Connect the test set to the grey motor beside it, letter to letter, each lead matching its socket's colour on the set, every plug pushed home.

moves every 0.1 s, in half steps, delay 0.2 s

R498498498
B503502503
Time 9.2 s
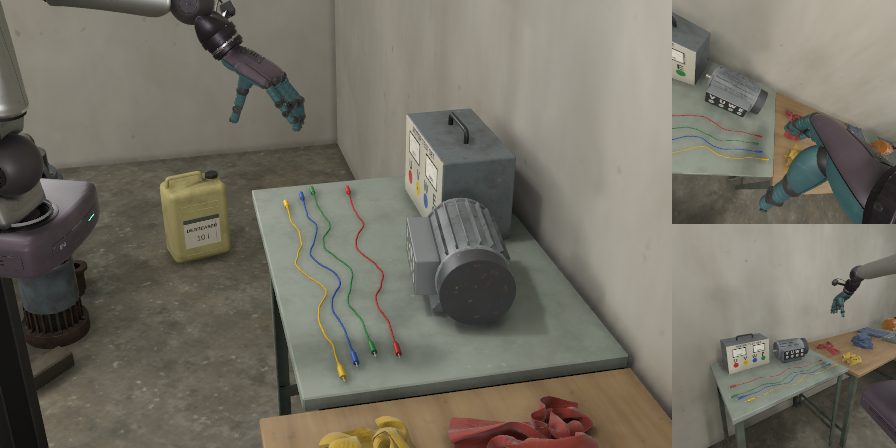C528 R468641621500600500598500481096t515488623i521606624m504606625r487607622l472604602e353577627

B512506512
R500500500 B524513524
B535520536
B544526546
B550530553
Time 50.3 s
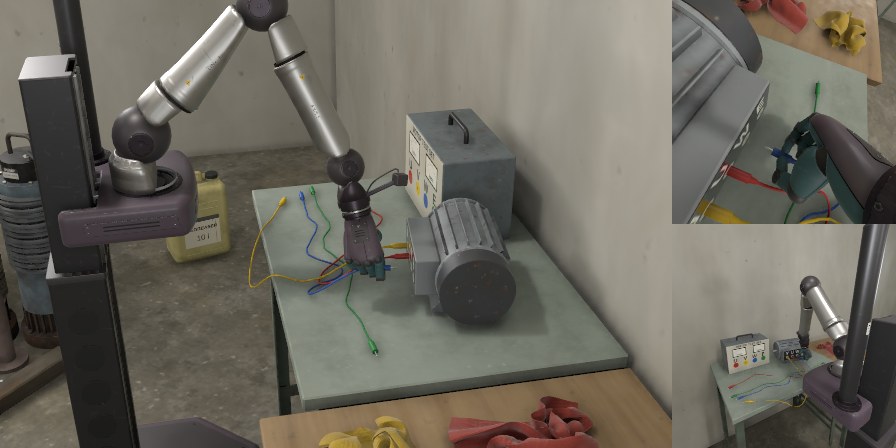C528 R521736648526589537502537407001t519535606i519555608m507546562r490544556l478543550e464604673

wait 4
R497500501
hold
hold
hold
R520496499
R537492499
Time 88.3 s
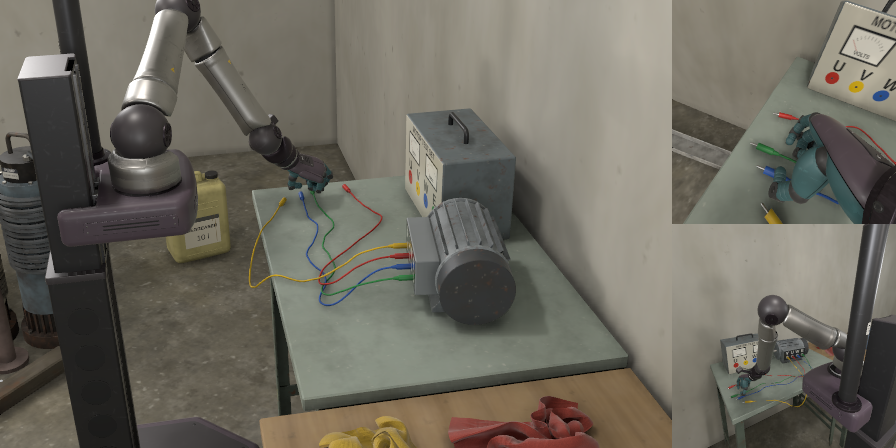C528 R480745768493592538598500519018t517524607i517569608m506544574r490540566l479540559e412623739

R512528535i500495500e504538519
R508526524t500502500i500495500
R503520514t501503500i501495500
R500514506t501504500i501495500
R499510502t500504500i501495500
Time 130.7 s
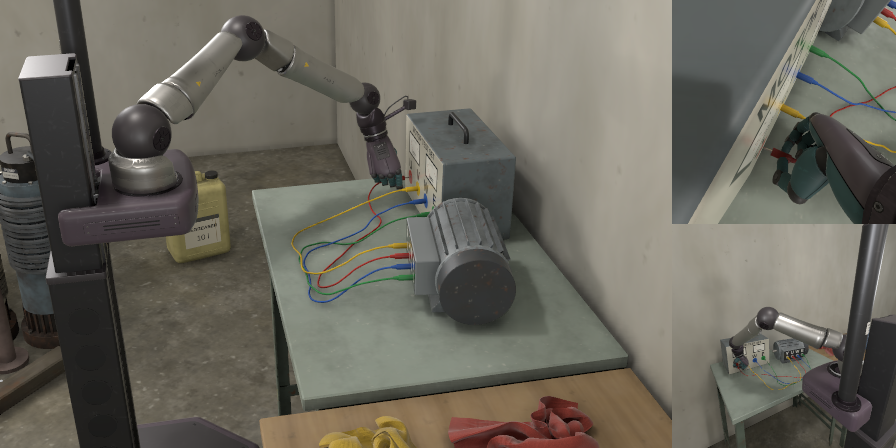C528 R536739763522586547519543412000t518534606i519555608m507545563r490543555l478542550e447637732

hold
Rt501514493i504485489
Rt501517491i504482487
Rt502519488i505480484
Rt502522486i505479482
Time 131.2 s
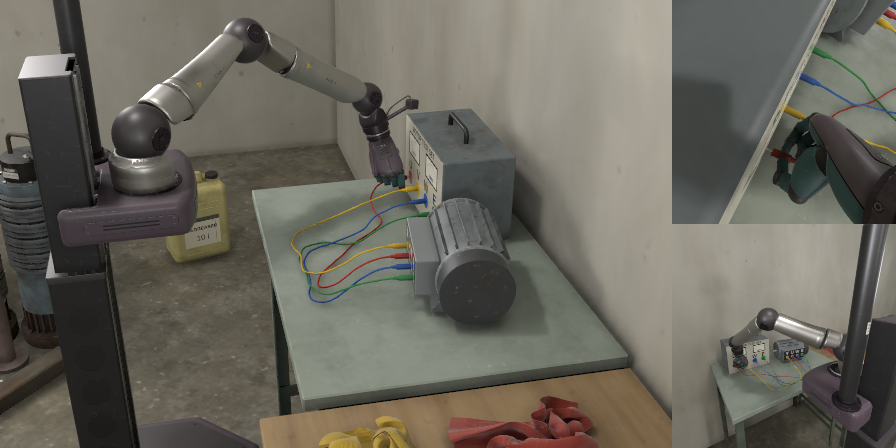C528 R537739763522585547519544412000t518534606i519555608m507545563r490543555l478542550e448637732

Rt503524484i506477480
Rt503525483i506476478
hold
hold
R503496499
R504496500500500504500
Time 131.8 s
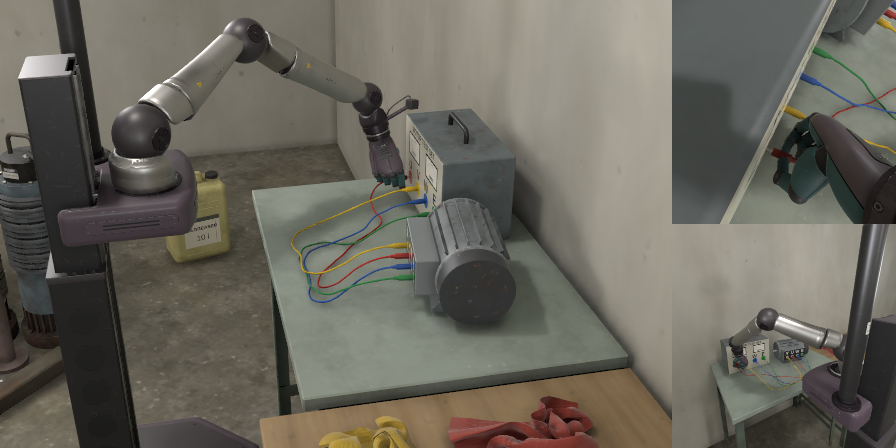C528 R537739763522585547519544412000t517535606i519555608m507545563r490543555l478542550e448638732

R508494501
R512496502
R516496504
R516496504500500500500
R518496505
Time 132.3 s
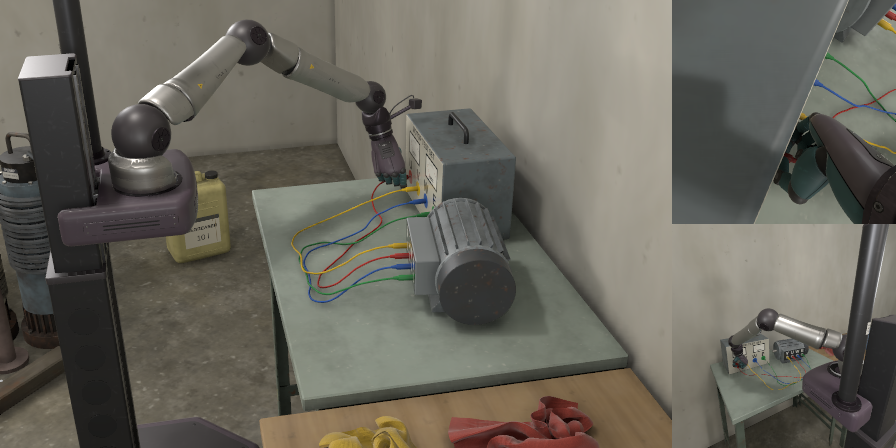C528 R538739764520586547518544412000t517535606i519555608m507545563r490543555l478542550e450639731

R519496505
R523496507
R525496508t505524483i506476480
R523496507
R499498497
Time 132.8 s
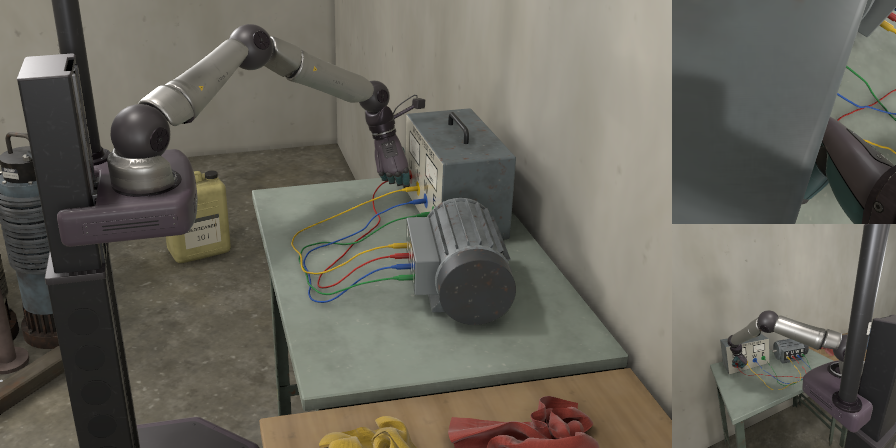C528 R540739764520586546517543412000t515536605i519555608m507545563r490543555l478542550e452641731

hold
hold
hold
hold
hold
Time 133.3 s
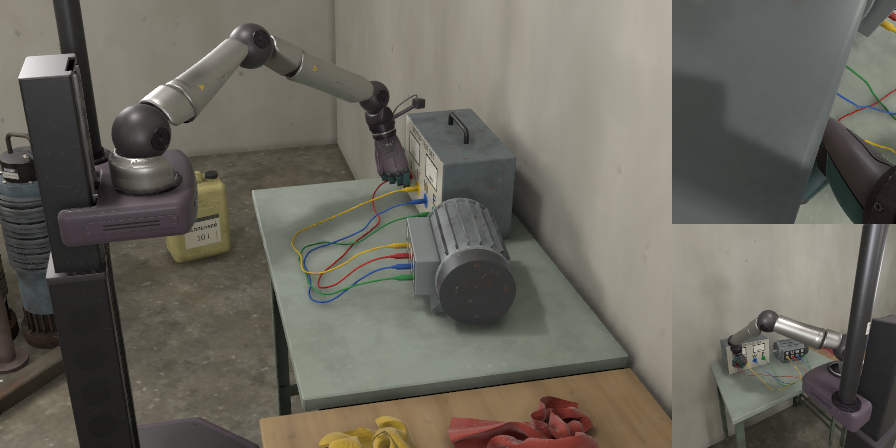C528 R540739764521586547518544412000t516536606i519555608m507545563r490543555l478542550e451640731

R496496499
R494496498
R493496497
Rt504521485i505478483m500501499
Rt503517489i504482487r500501499
Rr500501500
Rt503520486i505479484
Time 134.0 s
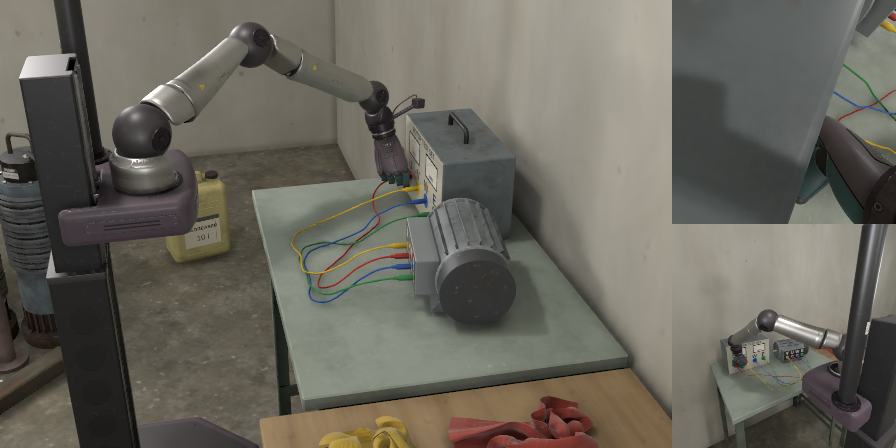C528 R539739764520586547518544412000t517536606i519555608m507546562r490544555l478542550e451640731

Rt503522484i505477482
R496498499t502512493i503487492
Rt501500500i500499500
R498498499t500498500i500502500
Rt500495501i500504500
R499496497t499490500i499511499m500499503r500499502l500499501
R497490497t498480501i497524497m500499506r500497505l501498505
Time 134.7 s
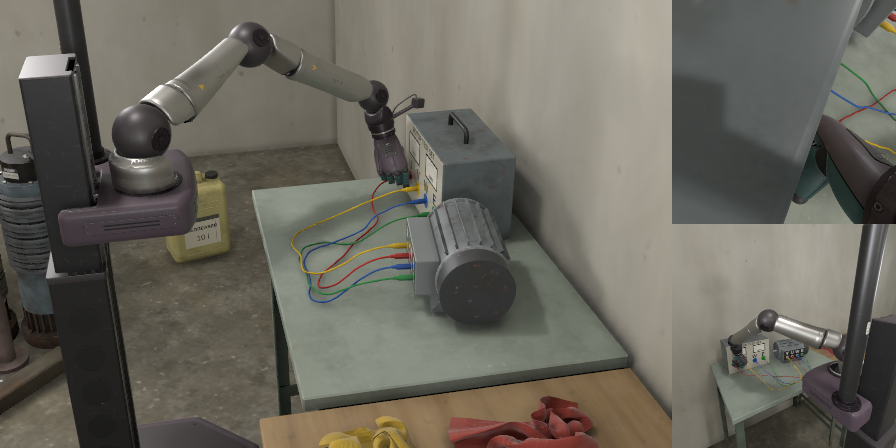C528 R539738764520586547518544412004t517533606i518558609m507546562r490544555l478542550e451640731

R492478493t498487500i498519498r500498504l500498504
R484464487t500492500m500500506r500498506l501498506
R472446474i499506500m500500506r500500504
R457426477i500502501m500499505l501499504
R447406482i500499501m500499504r500500502
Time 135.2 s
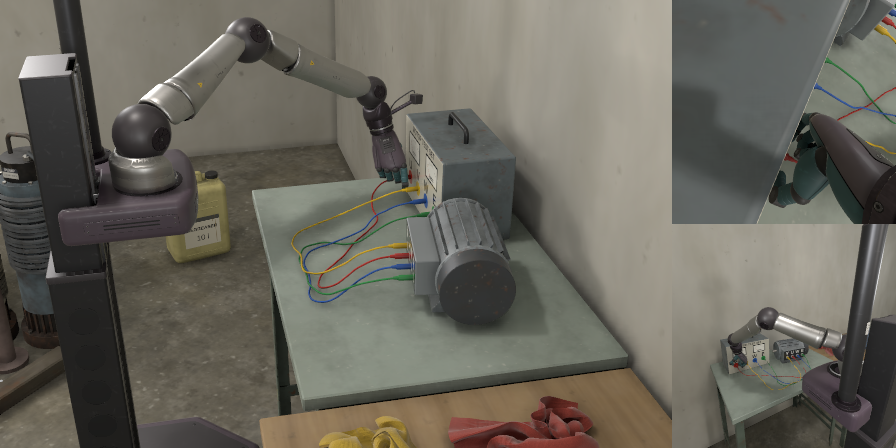C528 R537734763520586547518544412031t515516607i516579607m507545571r490541563l479539557e448634731

R442392488r500500502
R445388494i500498500
R449394498r500499501
R460412499r500499501
R472434500
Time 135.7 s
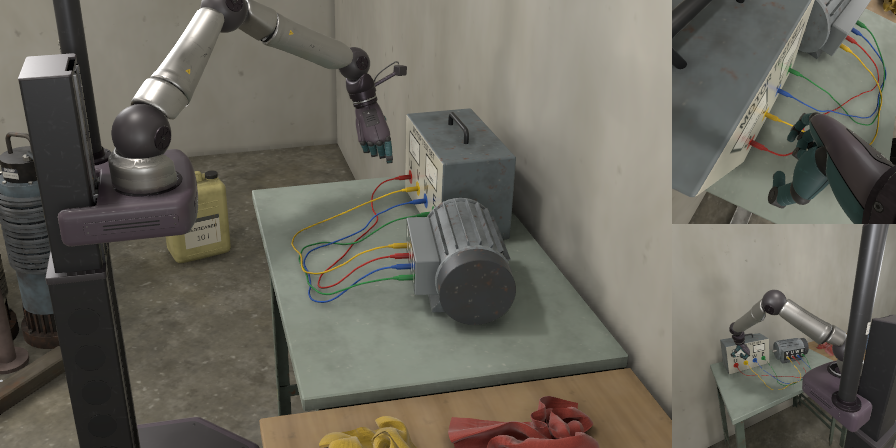C528 R526712761521586547518544412030t516516607i516578608m507544574r490541565l479539559e436616727

R484460498
R490480498
hold
hold
hold
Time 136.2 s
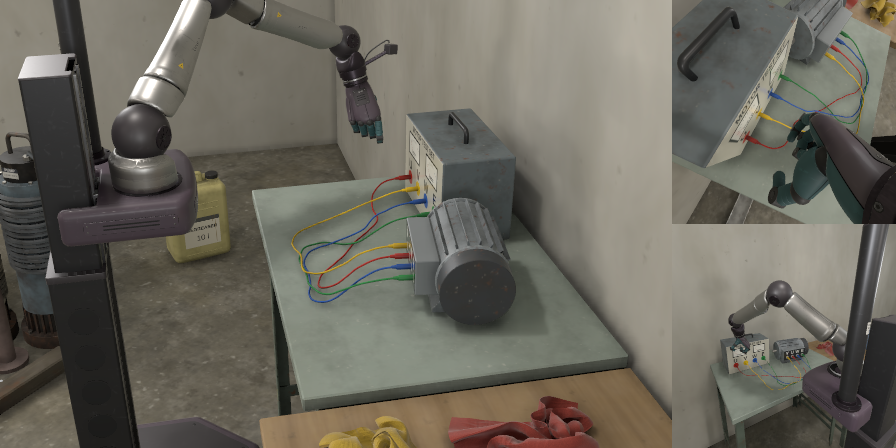C528 R522704761520586547518544412030t516516607i516578608m507544574r490540566l479539559e432611725

hold
hold
hold
hold
hold
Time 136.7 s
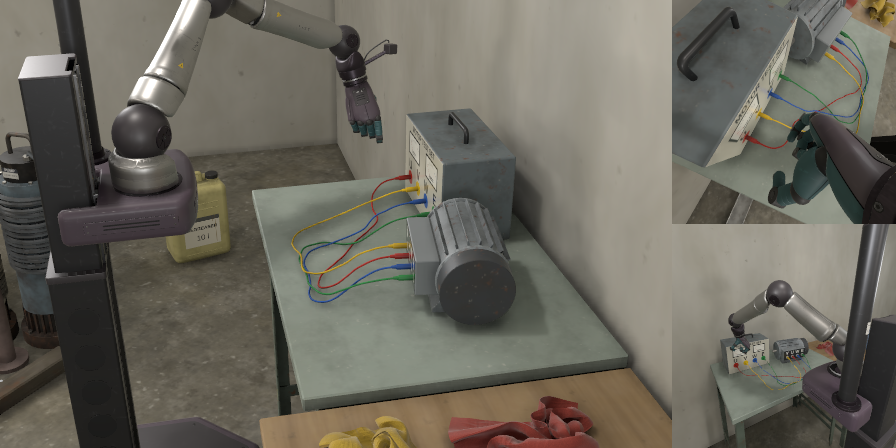C528 R522704761520586547518544412030t516516607i516578608m507544574r490540566l479539559e432610725

hold
hold
hold
hold
hold
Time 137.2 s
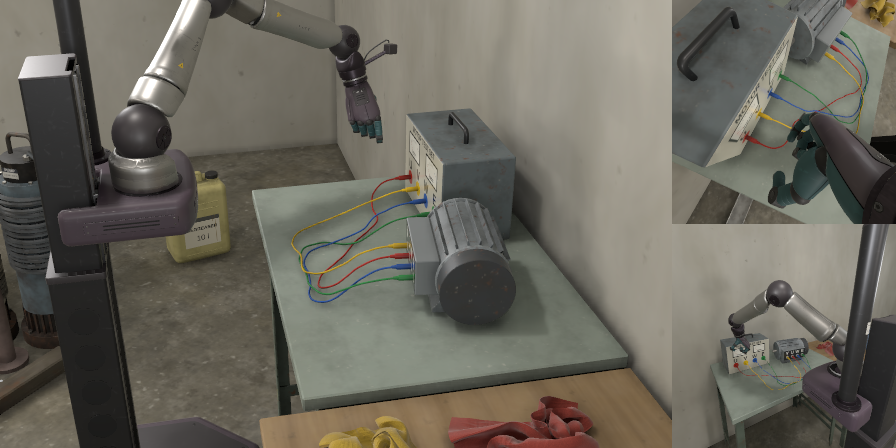C528 R522704761520586547518544412030t516516607i516578608m507544574r490540566l479539559e432610725

done
